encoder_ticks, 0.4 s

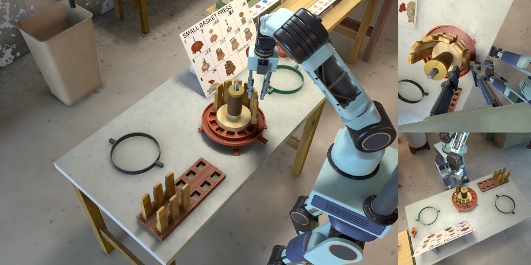R joints -34 38 -72 119 47 56 4, 408 -154 224, 2 1 -100, -92 -39 -2, 30. Torso joints 408. Base. Camera 77 817 1176, 33 -56 -76, -87 -50 -1
1665,2485,1234,3406,2578,2689,2093,30,408,0,0,2048

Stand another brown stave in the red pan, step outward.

1522,2405,1238,3457,2498,2644,1941,30,408,0,0,2048
